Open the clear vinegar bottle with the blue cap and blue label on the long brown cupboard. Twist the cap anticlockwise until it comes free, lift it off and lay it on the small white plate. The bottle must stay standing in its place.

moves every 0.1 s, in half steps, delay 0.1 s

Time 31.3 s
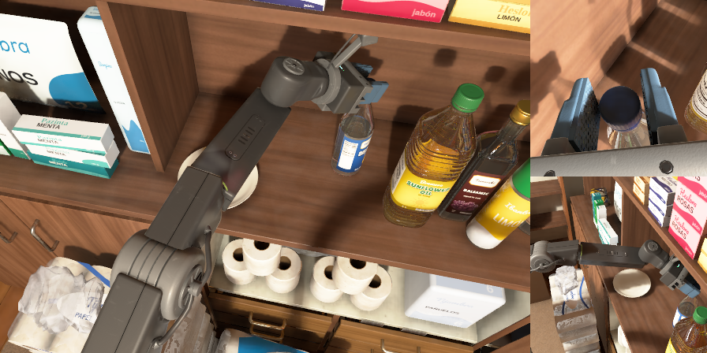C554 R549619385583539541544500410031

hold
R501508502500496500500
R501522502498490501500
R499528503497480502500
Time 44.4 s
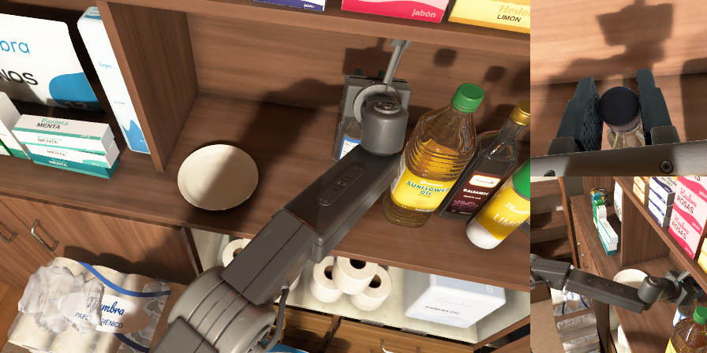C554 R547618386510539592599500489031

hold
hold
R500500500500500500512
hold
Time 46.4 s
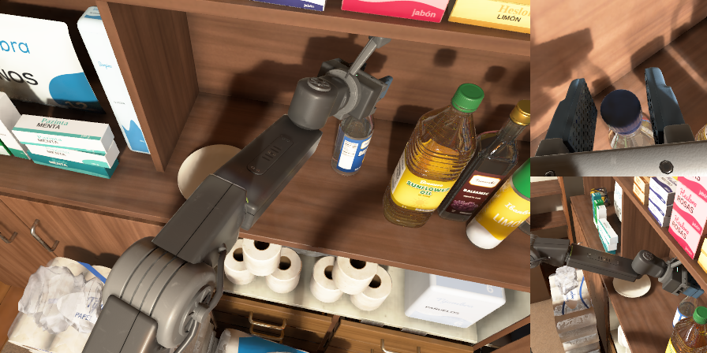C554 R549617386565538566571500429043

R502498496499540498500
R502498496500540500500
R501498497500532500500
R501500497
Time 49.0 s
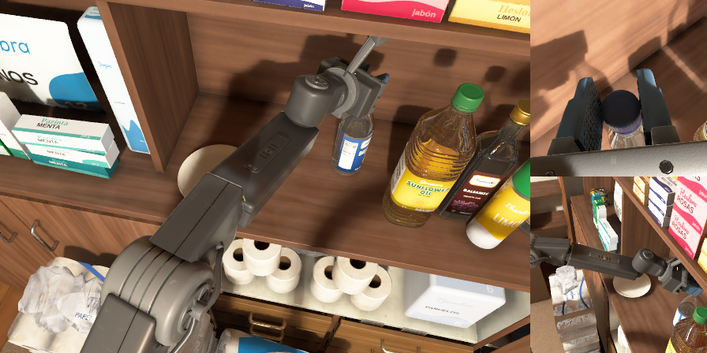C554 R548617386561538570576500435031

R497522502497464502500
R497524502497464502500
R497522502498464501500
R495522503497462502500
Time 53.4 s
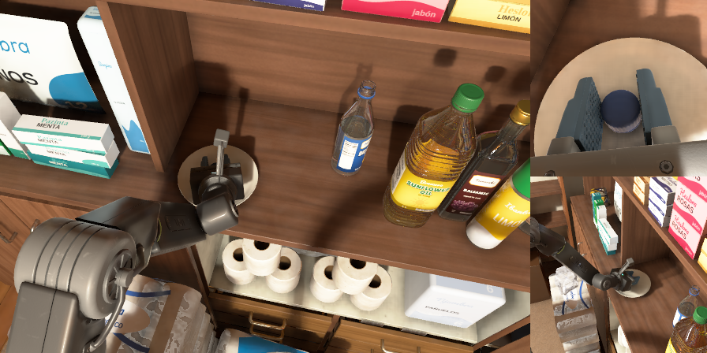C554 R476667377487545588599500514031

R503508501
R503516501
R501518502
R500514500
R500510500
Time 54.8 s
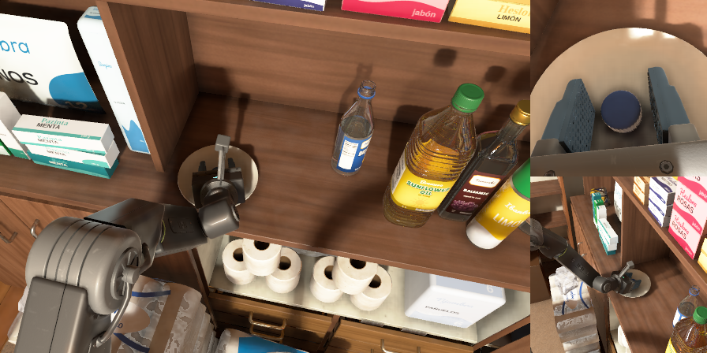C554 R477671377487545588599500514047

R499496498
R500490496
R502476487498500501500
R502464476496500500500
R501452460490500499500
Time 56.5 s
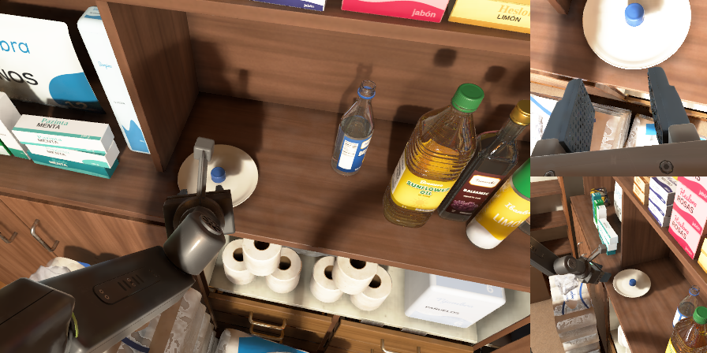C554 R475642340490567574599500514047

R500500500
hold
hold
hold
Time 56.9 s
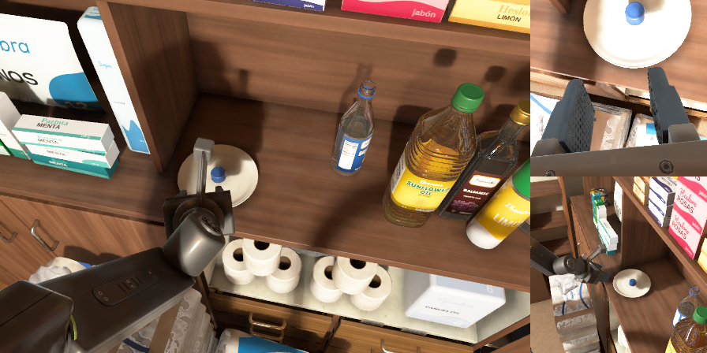C554 R475642339489567574599500514047

hold
hold
hold
hold
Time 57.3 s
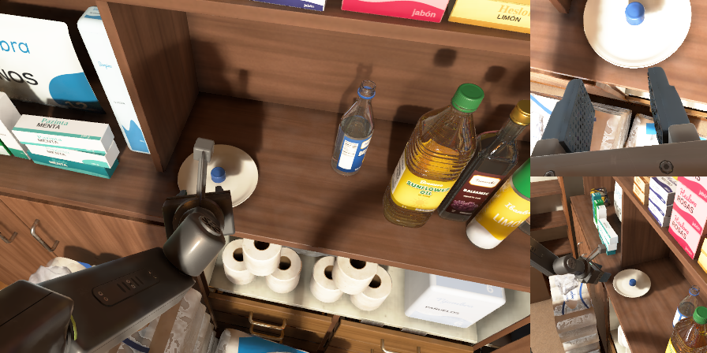C554 R475642339489567574599500514047

done
